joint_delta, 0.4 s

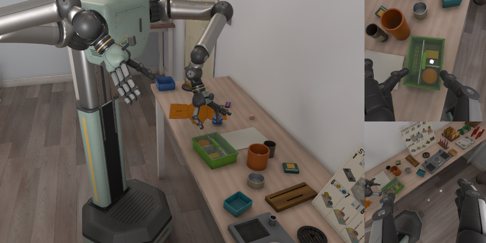R joints 52 108 -25 136 -60 11 -146, 462 -377 495, 65 20 -73, 24 -97 -5, 126, tips 0 -75 145, 23 74 147, 0 74 147, -23 74 147. L joints 94 24 -122 117 -48 -37 -129, 502 48 158, 45 -17 -88, -52 -85 -10, 66, tips 0 40 145, 23 -101 130, 0 -43 147, -23 -102 130. Torso joints 855. Base. Camera 1017 -1110 903, -42 75 -51, 87 50 1

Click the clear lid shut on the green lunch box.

R499499499499500499499500 L584523525644394515643510t500507500i500499500m500496500r500500500 B500500500
